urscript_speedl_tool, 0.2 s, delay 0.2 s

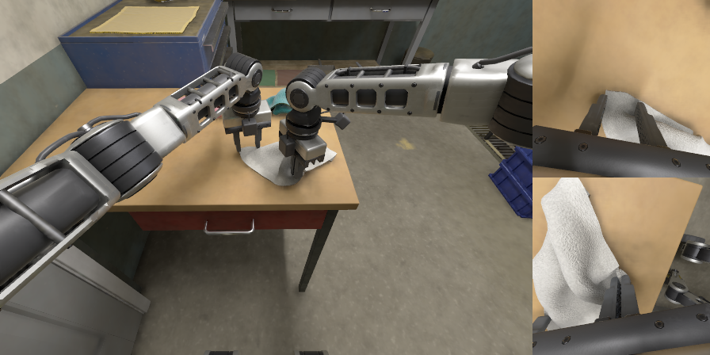R 74 418 385, 1 100 -1, 44 -1 -90, 3. L -49 422 487, -2 99 12, 97 -1 26, 42. Base. Head 0 49. Camera 1249, 0 75 66, 100 0 0

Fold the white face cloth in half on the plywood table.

speedl(in_tool([0.000, 0.000, 0.000, 0.00, 0.00, 0.00]), a=5) # right
rq_move(251) # right
speedl(in_tool([0.001, -0.002, 0.009, 0.00, 0.00, 0.00]), a=5) # left
rq_move(158) # left
set_base([0.000, 0.000, 0.00])
set_head([0.00, 0.00])
